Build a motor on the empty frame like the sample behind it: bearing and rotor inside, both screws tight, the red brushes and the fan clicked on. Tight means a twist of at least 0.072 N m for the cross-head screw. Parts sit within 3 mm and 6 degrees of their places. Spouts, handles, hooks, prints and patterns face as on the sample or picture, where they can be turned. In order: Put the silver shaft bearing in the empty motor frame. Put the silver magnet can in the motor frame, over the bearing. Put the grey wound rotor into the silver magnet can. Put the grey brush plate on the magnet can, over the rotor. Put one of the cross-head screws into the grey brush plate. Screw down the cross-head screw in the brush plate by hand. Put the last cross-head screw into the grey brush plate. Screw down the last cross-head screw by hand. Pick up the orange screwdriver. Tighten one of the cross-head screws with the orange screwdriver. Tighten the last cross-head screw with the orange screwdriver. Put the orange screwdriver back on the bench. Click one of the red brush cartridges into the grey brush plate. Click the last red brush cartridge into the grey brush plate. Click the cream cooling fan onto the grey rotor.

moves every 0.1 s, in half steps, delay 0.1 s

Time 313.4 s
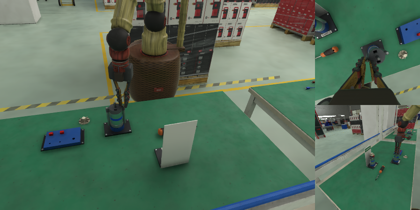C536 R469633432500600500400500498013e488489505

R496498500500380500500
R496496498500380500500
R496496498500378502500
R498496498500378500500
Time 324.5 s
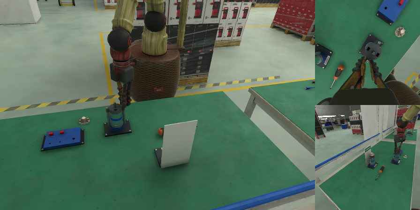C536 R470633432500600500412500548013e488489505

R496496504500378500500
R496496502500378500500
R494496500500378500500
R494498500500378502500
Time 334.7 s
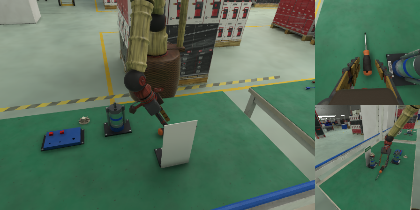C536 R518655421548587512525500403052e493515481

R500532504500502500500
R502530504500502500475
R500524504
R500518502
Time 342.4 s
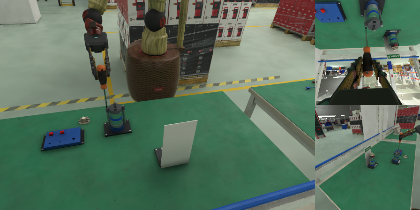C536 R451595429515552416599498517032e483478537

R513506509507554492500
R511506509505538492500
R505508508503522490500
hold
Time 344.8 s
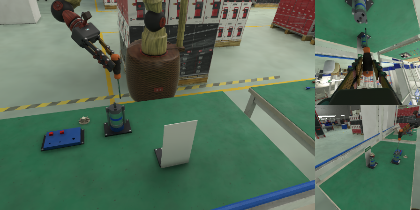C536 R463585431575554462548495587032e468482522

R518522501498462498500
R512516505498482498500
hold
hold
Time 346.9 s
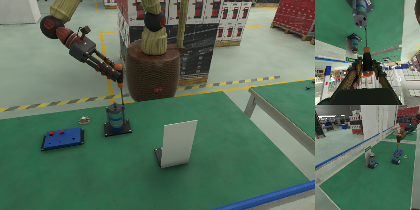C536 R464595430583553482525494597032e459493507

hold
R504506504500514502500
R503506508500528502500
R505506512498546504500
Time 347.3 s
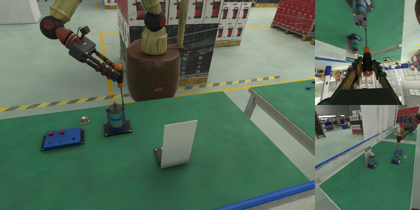C536 R464595430582553477530494595032e460491510

R505506514500558504500
R507506515502568502500
R507506515504572500500
R509504513506572498500
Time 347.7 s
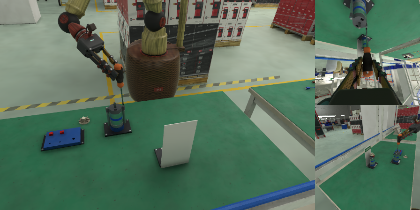C536 R465595432565552445566497575032e470482525

R509504513506572498500
R511504513506572496500
R511506513504572496500
R511506513504566494500
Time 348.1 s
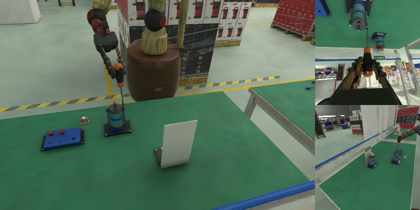C536 R466595433531552420594497534032e487476540

R511506513504562494500
R509506511505552492500
R509506511505540492500
R505508508505526492500
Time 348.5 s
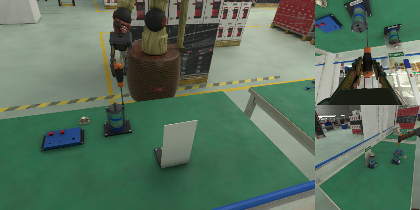C536 R467595434501552415600497499032e497476550

hold
hold
hold
R504508504
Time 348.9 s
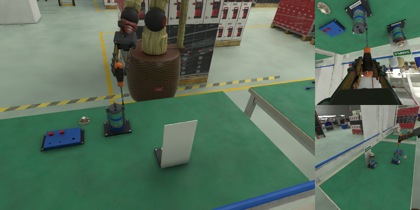C536 R468595435493552415599496489032e500477553

R504506504502500496500
R502506504502496496500
R502504502504490496500
R500504502504486496500
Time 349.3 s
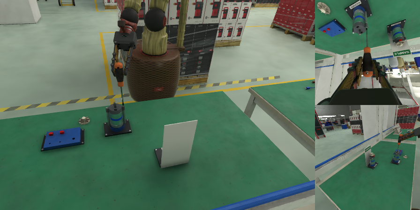C536 R468595435494552415599496491032e499477552

R502498504502486496500
R504478504
R510458505504492504500
R518446501506480521500
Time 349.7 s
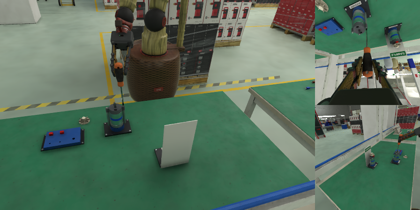C536 R467595435501554416600496498032e498475551

R522458498511464541500
R525478494512456551500
R525496492514452553500
R525506492512448551500
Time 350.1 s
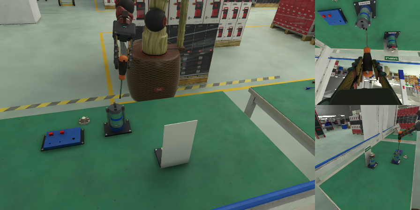C536 R472587434504561421595522522032e502471556

R525508494512446549500
R524510496510446549500
R526508496510444547500
R526508496509442545500
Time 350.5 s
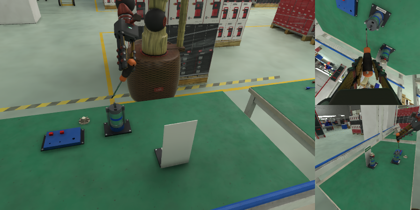C536 R478589432510569429567548556032e500470553

R527508494507442543500
R525510494507440543500
R525510494507440541500
R525508494505438539500
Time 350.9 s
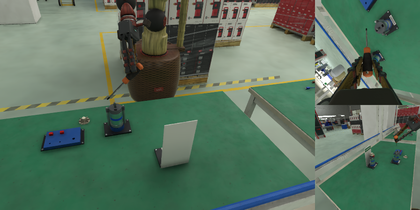C536 R483592431515577438522559578032e499469548

R527508494503436536500
R527508494501434534500
R526510496502434532500
R526510496502434530500
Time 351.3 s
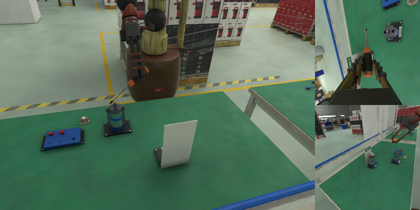C536 R488594430520582446478557579032e498469544

R527508494500434530500
R527508494498432528500
R525508494496432524500
R525510494496430522500
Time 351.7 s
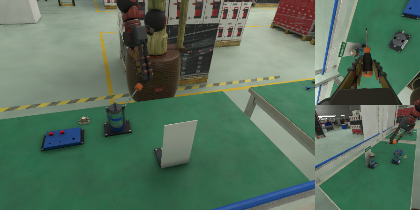C536 R494597428526587458429546553032e497471536

R525510494496430520500
R526512496494430520500
R526512496493430515500
R528514496491428513500
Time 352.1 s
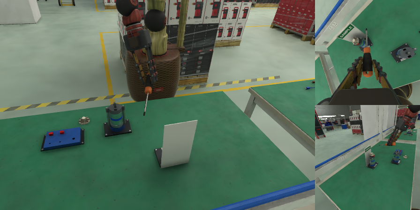C536 R499600426531590470407536511032e496474528

R527514494491428511500
R525516494489428511500
R525518494487428507500
R527520494488428505500
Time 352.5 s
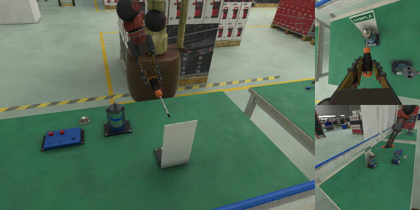C536 R504604425536591481412527462032e495477520

R527522494486428503500
R527524494486428501500e496524444
R526528496484428499500e496528442
R527530494482428497500e496532442
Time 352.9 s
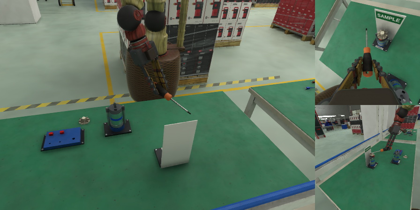C536 R509609423542591493441521422032e494482510

R526538496482430495500e497540440
R527542494481430492500e497544438
R524554496481430490500e497550430
R524572496481432488500
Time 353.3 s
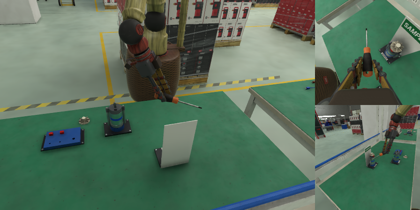C536 R514618422546589504487511401032e494490498

R522590496481440487500
R516604497487458489500
R508610499490478493500
R504614502
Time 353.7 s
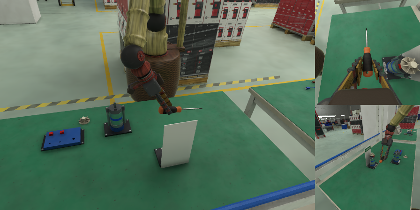C536 R518637421550586514524501403032e493504484

R500608502
R500594504
R498570500
R500546502
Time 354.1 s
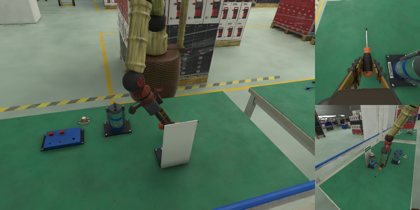C536 R519658421551585513526500403032e491516476

R500524500
R500508504500500502500
hold
hold
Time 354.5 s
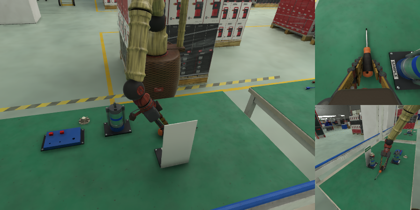C536 R518663421550586513525500403032e491518474

hold
R502498502500498500515
hold
hold
hold
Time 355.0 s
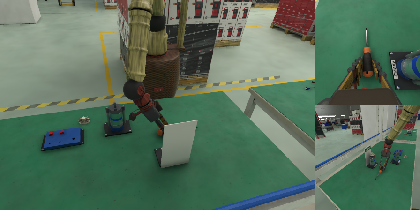C536 R518663421550586513526500403033e491518474

hold
hold
hold
hold
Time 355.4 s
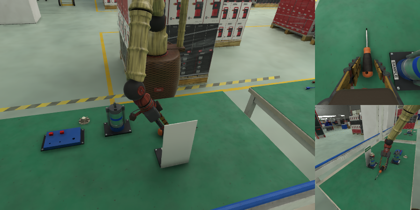C536 R519663421550586513526500403047e491518474

hold
hold
R498496504
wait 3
R502474502
R498452502502502500500
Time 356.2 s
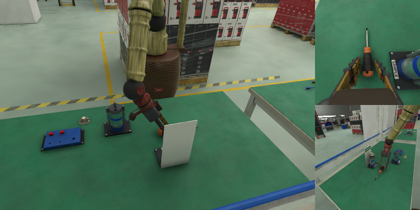C536 R518663421550586513526500403047e491518475

R482428497504506504500
R463426491506512506481
R431446479509524513500
R408478473515532515500
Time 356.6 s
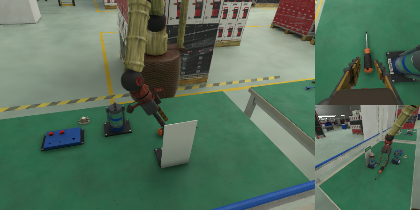C536 R513650420548587512520503402047e489509480

R392498466517538519500
R390500466515538519500
R390496467512540521500
R390496471513540519500
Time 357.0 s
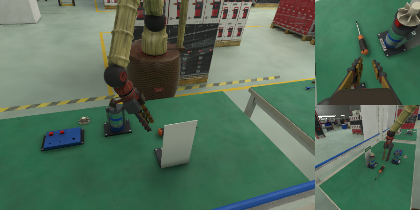C536 R495649413541591511497513401029e483511479

R390496473510540521500
R389500479510540521500
R387498483508542521500
R386498489509544519500
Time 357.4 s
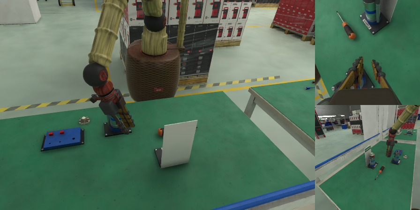C536 R470649407530595509465520408028e473514478

R386496495507544519500
R388498501507544519500
R387498507505544518500
R387498513505542518500
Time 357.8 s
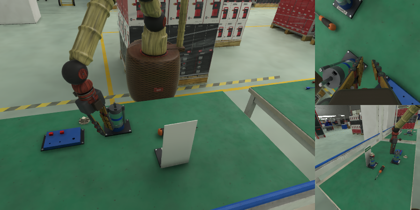C536 R447650406521598506437518425028e465516479

R386496517503542518500
R388496521503542518500
R388496523501544518500
R390498524499542518500
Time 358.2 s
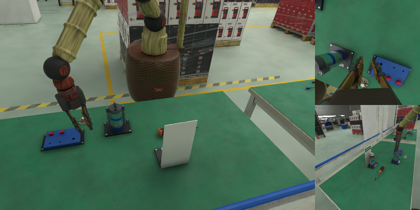C536 R427650409512599504418512444028e459517481

R396502524499542516500
R404510521499538514500
R435522513499526510500
R469532508500512506500
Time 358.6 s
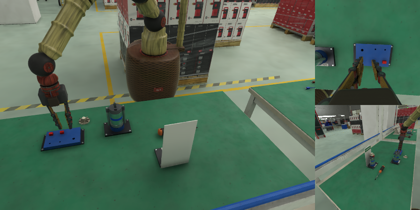C536 R405650412503600501405503469028e451519484

R494526504
R502508502
hold
hold
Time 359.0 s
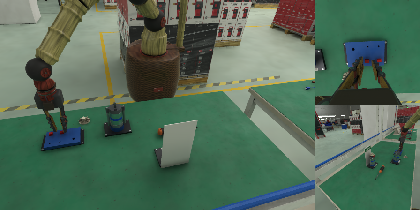C536 R401656413501600501403501475028e449523483

hold
R502504502
R502512504
R502518504
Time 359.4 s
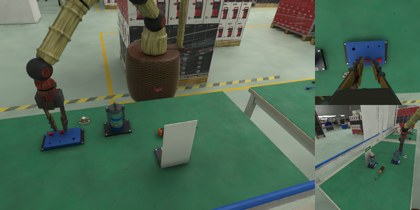C536 R401656413500600501403501474028e449524483

R502514502
R502506502
hold
hold
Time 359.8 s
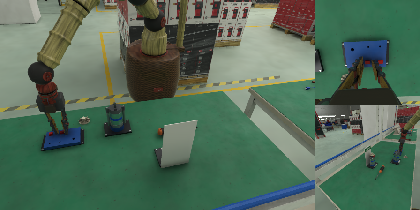C536 R401660413500600501403501474028e448525482

R502494502498500502480
R502496502
R502496502500500500500
hold
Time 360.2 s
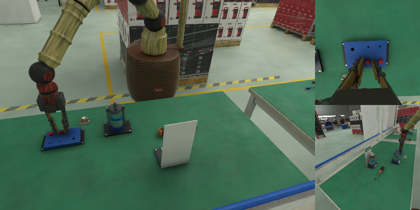C536 R401660414500600500403500474028e449525483

hold
hold
hold
hold
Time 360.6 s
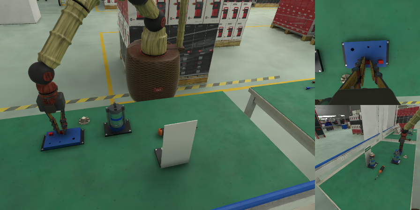C536 R401660413500600501403500474015e448525483

hold
hold
hold
hold
R502474502
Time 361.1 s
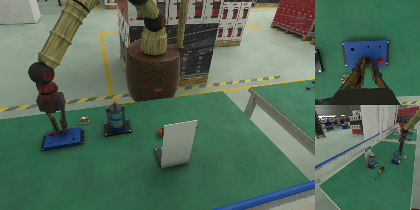C536 R401660413500600501403500474015e448525483

R502450502
R506428502
R513426507
R522426506
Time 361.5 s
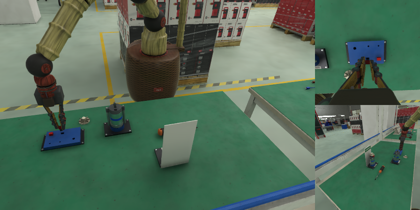C536 R402648414500600500403500474015e451518486

R532430506
R551432510
R571434513
R595442517
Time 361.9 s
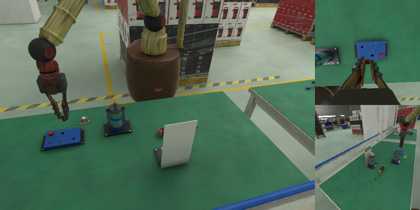C536 R411635415500600500403500474015e459507490

R609454520
R617466521
R617470519
R617472521
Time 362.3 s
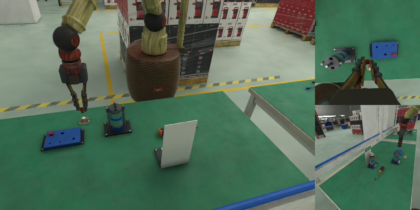C536 R434628419499600500403499474015e471496496

R617472521
R617474521
R609480518
R577500514
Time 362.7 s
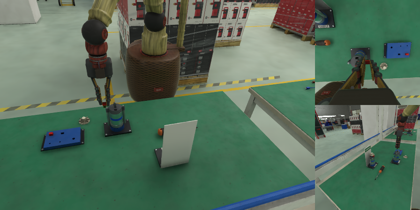C536 R456623423499600500403499474015e483489502

R544524507
R516526503
hold
hold
